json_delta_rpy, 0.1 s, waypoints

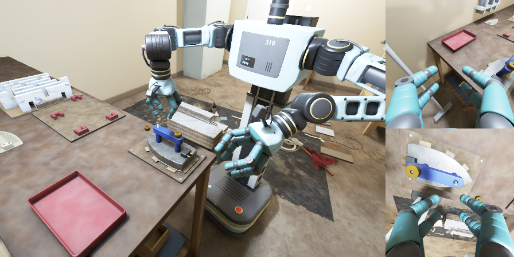R 508 -110 156, -11 -6 -99, 48 -88 0, 36, tips 19 -26 131, 19 26 131, -19 25 131, -19 -26 131. L 560 206 179, 72 -40 -57, -49 -87 0, 44, tips 19 30 131, 19 -30 131, -19 -30 131, -19 30 131. Base. Camera 862 370 491, -60 -57 -57, -71 70 5

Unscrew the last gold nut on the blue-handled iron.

{"right": {"position": {"x": -1.0, "y": 84.8, "z": -10.0}, "rotation": {"roll": 0.1, "pitch": -0.2, "yaw": -38.7}, "thumb": {"thumb_x": 0.0, "thumb_y": 0.1, "thumb_z": 0.0}, "index": {"index_x": 0.0, "index_y": -0.3, "index_z": -0.1}, "middle": {"middle_x": 0.0, "middle_y": -0.1, "middle_z": -0.1}, "ring": {"ring_x": 0.0, "ring_y": 0.2, "ring_z": -0.1}}, "left": {"position": {"x": 0.2, "y": 0.0, "z": 0.1}, "rotation": {"roll": -0.2, "pitch": 0.4, "yaw": 0.0}, "grip": 0.40, "thumb": {"thumb_x": 0.0, "thumb_y": -0.1, "thumb_z": -0.3}, "index": {"index_x": 0.0, "index_y": 0.1, "index_z": 0.1}, "middle": {"middle_x": 0.0, "middle_y": 0.1, "middle_z": 0.1}, "ring": {"ring_x": 0.0, "ring_y": 0.7, "ring_z": -0.8}}, "base": {"forward": -0.1, "left": -0.3, "turn_left": 0.0}}
